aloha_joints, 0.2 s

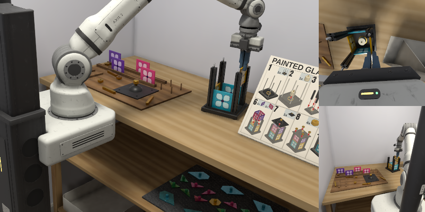R joints 28 39 73 0 68 -41, 624 -301 194, 0 0 -100, 22 -98 0, 3. Torso joints 508. Base. Camera -669 -1005 626, 70 60 -39, 67 -74 6
[0.492, 0.688, 1.273, 0.003, 1.182, -0.713, 0.03, 0.508, 0.000, 0.000, 0.000]

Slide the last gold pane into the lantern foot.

[0.492, 0.734, 1.332, 0.003, 1.075, -0.714, 0.00, 0.508, 0.000, 0.000, 0.000]
